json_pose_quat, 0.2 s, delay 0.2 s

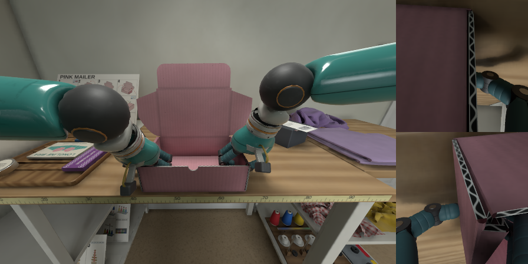R 502 -107 11, 34 13 -93, -1 99 14, 5, tips 0 -10 128, 12 11 129, -12 12 131. L 505 125 12, 59 -1 -81, 0 100 -1, 4, tips 0 10 129, 12 -11 129, -12 -11 131. Base. Head 0 22. Camera 200 0 242, 93 0 -37, 0 -100 0
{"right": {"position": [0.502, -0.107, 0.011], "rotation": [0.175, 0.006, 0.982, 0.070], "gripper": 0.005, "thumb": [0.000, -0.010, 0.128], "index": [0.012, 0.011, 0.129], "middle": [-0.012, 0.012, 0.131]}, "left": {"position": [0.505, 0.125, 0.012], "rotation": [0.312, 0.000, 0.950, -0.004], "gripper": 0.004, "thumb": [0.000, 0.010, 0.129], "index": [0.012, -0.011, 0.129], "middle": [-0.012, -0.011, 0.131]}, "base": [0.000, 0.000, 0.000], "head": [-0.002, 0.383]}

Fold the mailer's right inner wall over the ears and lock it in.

{"right": {"position": [0.503, -0.106, 0.012], "rotation": [0.247, 0.004, 0.968, 0.031], "gripper": 0.000, "thumb": [0.000, -0.001, 0.124], "index": [0.012, 0.003, 0.124], "middle": [-0.012, 0.003, 0.126]}, "left": {"position": [0.505, 0.124, 0.009], "rotation": [0.312, -0.001, 0.950, -0.002], "gripper": 0.000, "thumb": [0.000, -0.008, 0.115], "index": [0.012, 0.001, 0.121], "middle": [-0.012, 0.007, 0.120]}, "head": [0.000, 0.382]}
